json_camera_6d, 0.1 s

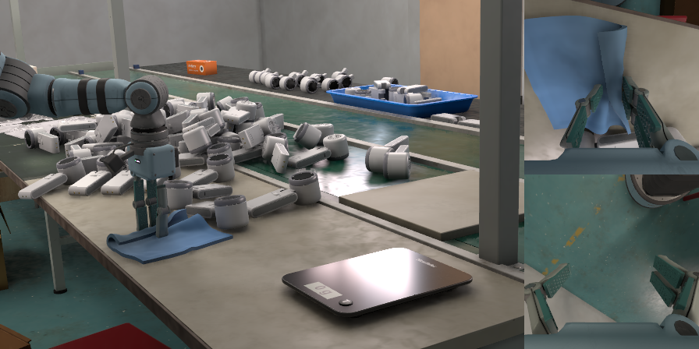R -327 193 566, 6 97 23, 29 -24 93, 120. L -189 88 1387, 3 96 27, -61 -20 77, 36. Camera 1163, -6 -97 -23
{"right": {"position": [-0.327, 0.193, 0.566], "rotation": [-0.954, -0.011, 0.298, 0.293, -0.235, 0.927], "gripper": 0.120}, "left": {"position": [-0.189, 0.088, 1.387], "rotation": [-0.793, 0.184, -0.580, -0.608, -0.200, 0.768], "gripper": 0.036}}

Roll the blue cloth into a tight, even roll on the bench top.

{"right": {"position": [-0.327, 0.193, 0.566], "rotation": [-0.954, -0.012, 0.299, 0.293, -0.236, 0.927], "gripper": 0.120}, "left": {"position": [-0.185, 0.089, 1.383], "rotation": [-0.793, 0.187, -0.580, -0.608, -0.186, 0.772], "gripper": 0.037}}
